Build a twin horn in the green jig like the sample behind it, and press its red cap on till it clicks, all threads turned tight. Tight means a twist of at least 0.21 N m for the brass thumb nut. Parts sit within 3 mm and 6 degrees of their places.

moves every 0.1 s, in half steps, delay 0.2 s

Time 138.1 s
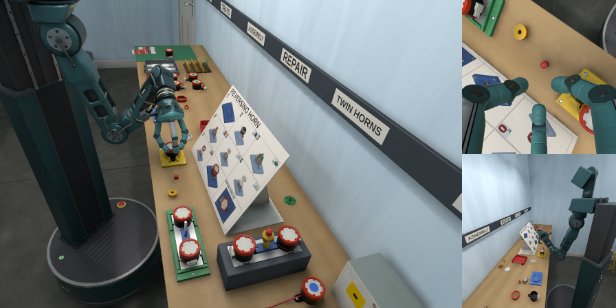C537 R464644445517591461471542586034t500476653i522513652m478513653e406649474

Rt500448499i544526499m455526499
Ri536521495m464521495
Rt500476495
Rt500490497
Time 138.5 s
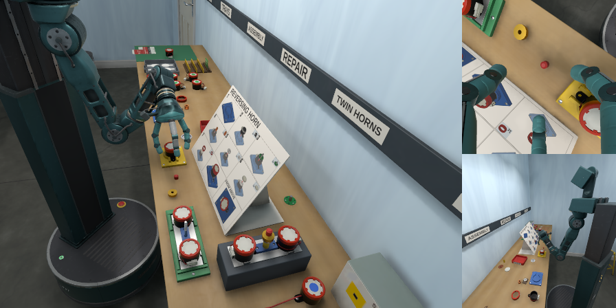C537 R464644445517591461471542586121t500430657i559534657m441534657e406649474

hold
R501500502t500502500i499500500m500500499
R503498518499496498500t500513500i494496500m505497500
R506494540499490496500t500514500i489494500m510494500
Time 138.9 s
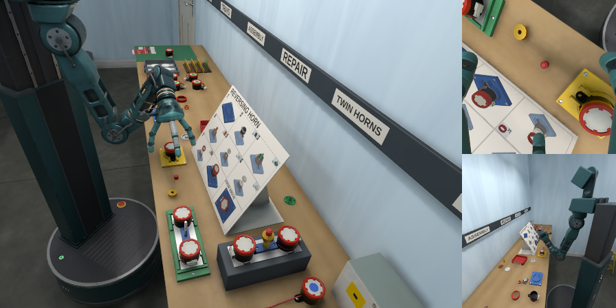C537 R464644445517591461471542586148t500415653i573542652m427542653e406649474

R509488570499486496500i490494500m510494500
R511484599498482494500t500506499i490494500m510494500
R513484611498478492500t500505500i490494500m510494500
R513484611496478493500t500504500i490494500m510494500
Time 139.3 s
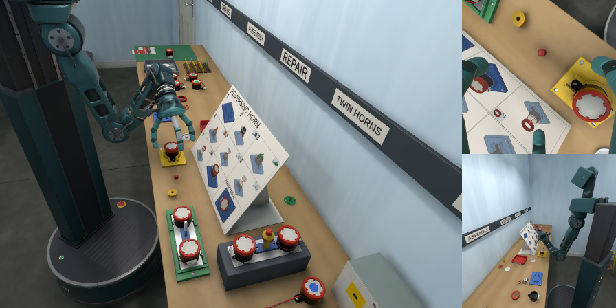C537 R465643454521590461467544584129t500428653i563536653m436537653e406649477

R511484607496480493500t500505500i490494500m510494500
R510486602496480495500t500507500i490494500m510494500
R510486597496482495500t500508500i490494500m510494500
R510486595496482495500t500509500i490494500m510494500
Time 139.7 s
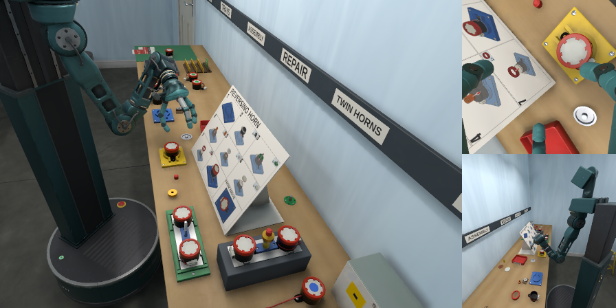C537 R468639481533587463456549575105t500435653i551529653m449529653e407646489

R511488593496482493500t500509500i490494500m510494500
R513488590496484493500t500509500i490494500m510494500
R516488589496486495500t500508500i490494500m510494500
R523488585499486498500t500510500i489494500m511494500
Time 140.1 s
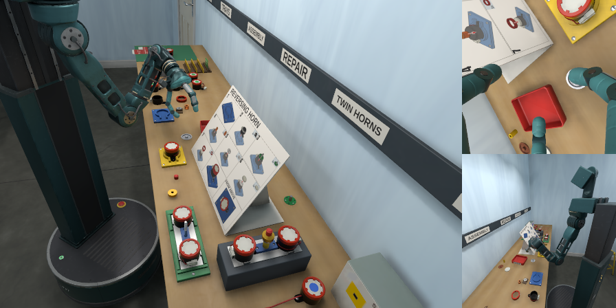C537 R471636501542583464449555567080t500445653i539523653m461523653e408643499

R543490573503486503500t500512500i489494500m511494500
R565490558509486508500t500512500i490494500m511494500
R587498545514488512500t500513500i495497500m505497500
R601510536519488513500t500513500i496498500m504497500
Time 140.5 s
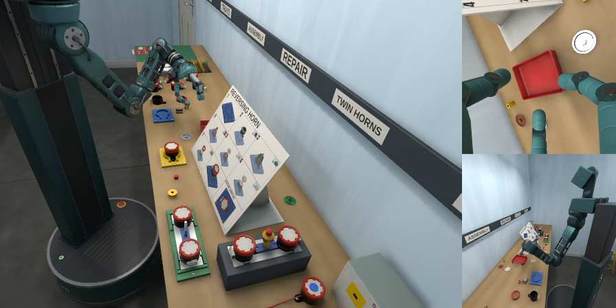C537 R478633519545583468442554561053t500458653i527516653m473516653e414636508

R607524530522486512500t500507499i498499499m502499499
R609534528524486511500t500506498i490494496m510494496
R606544525526486511500t500503500i499499500m501499500
R603552521528486508500t500505499i494497498m506497498
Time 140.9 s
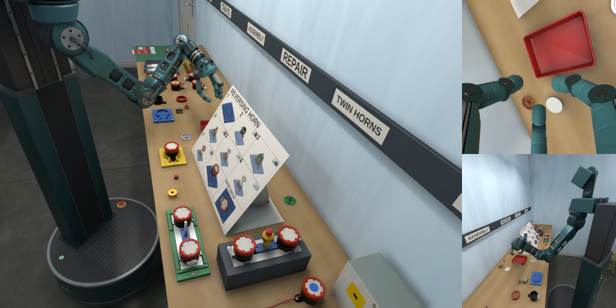C537 R500637528539591484432540561037t500471652i522513652m478513652e428628510

R595556517527486506500t500498501i504502502m496502502
R586554514526488505500t500501500
R566542511521492502500t500501501
R546530507515494500500
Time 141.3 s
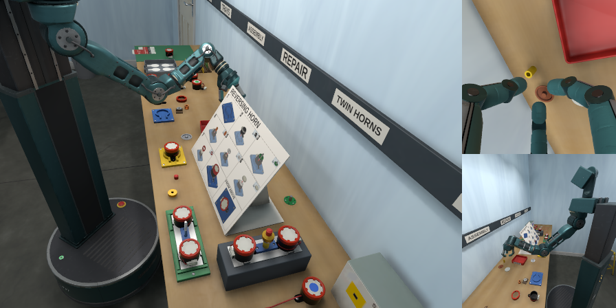C537 R521648533533594505424523560030t500473652i518511651m482511651e439621506

R524518503508496500500
R508506500
hold
hold
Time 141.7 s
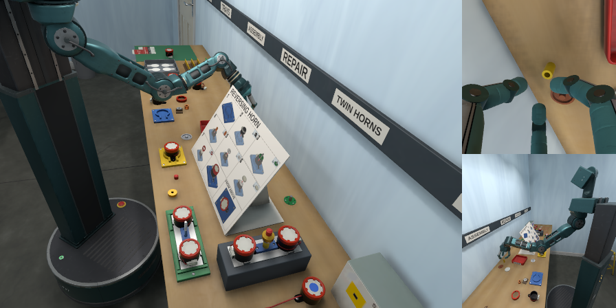C537 R529654535531594515421517559032t500475653i521512653m479512653e442618504

R499526496
R498548494
R496552495498502501500
R499540498
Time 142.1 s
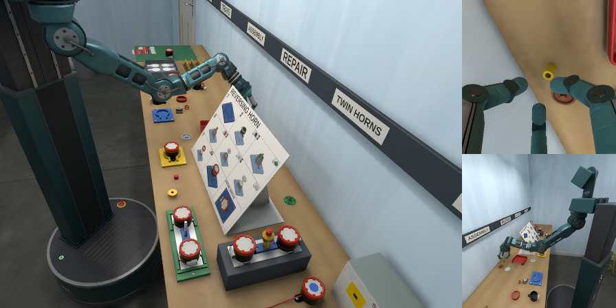C537 R529658535531594515421517559032t500475653i521512653m479512653e441620503

R498526501500500500500
hold
hold
hold
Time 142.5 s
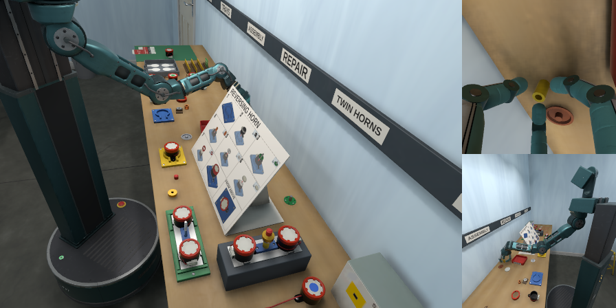C537 R529665534531594514421517559032t500475653i521512653m479512653e441621503

Rt500503500i497499500m503498500
Rt500505500i496497500m505497500
R502498499t500505500
Rt500505500i495497500m505497500
Rt500505500i495497500m505497500
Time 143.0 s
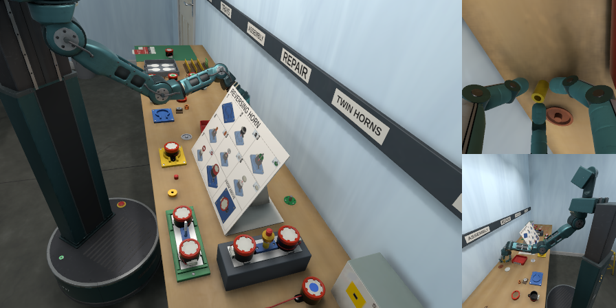C537 R529665534531594514421517559026t500479653i519511653m482511653e441621503

Rt500505500i495497500m505497500
Rt500505500i495497500m505497500
Rt500505500i495497500m505497500
Rt500503499i496498498m504498498
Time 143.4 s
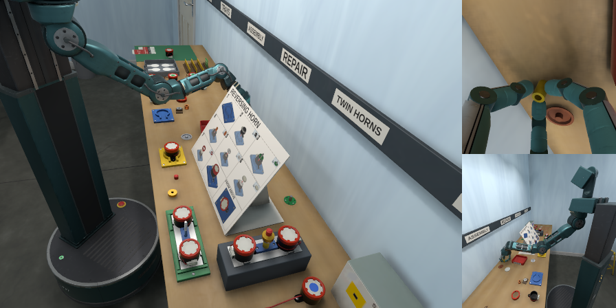C537 R529665534531594514421517559015t500484653i514508653m487508653e441621503

Rt500506496i491495494m509495494
Rt500510494i487492491m514492490
Rt500511494i486492491m515491491
Rt500510495m514492492
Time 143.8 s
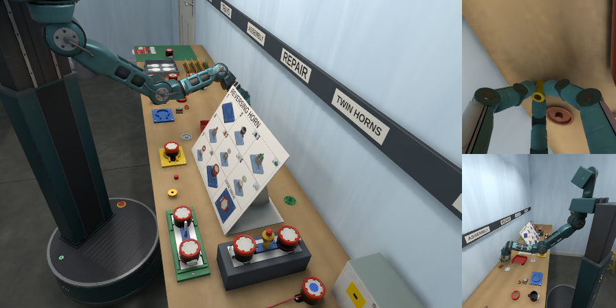C537 R529665534531594514421517559011t500486652i512507652m488507653e441621503

Ri487493493
R498496501
R498478501
R494458502
